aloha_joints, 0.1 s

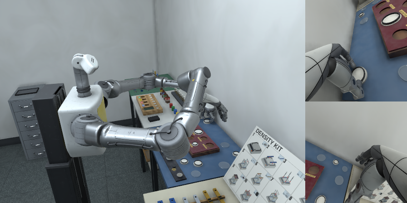R joints 83 51 -46 97 -116 96 -124, 647 -115 274, 0 0 -100, 100 0 0, 104, tips 9 -10 133, 25 112 135, 7 113 135, -11 113 131. L joints 65 58 -64 71 109 -54 -41, 760 332 14, 0 -1 -100, -54 84 -1, 22, tips 15 -24 123, 17 -77 124, 7 -48 70, -11 -45 62. Torso joints 646. Base. Camera 335 -1167 851, 4 91 -40, 100 -7 -6
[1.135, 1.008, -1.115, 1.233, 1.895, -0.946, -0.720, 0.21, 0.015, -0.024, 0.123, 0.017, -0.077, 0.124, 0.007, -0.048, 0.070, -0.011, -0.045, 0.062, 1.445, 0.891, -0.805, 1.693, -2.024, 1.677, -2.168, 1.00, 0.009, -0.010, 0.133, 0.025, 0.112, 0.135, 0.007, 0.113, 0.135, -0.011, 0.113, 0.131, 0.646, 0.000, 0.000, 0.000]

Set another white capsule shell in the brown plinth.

[1.138, 1.010, -1.114, 1.234, 1.894, -0.949, -0.717, 0.07, 0.016, -0.033, 0.121, 0.018, -0.067, 0.121, 0.007, -0.048, 0.068, -0.011, -0.045, 0.062, 1.445, 0.892, -0.805, 1.693, -2.024, 1.677, -2.168, 1.00, 0.009, -0.010, 0.133, 0.025, 0.112, 0.135, 0.007, 0.113, 0.135, -0.011, 0.113, 0.131, 0.646, 0.000, 0.000, 0.000]
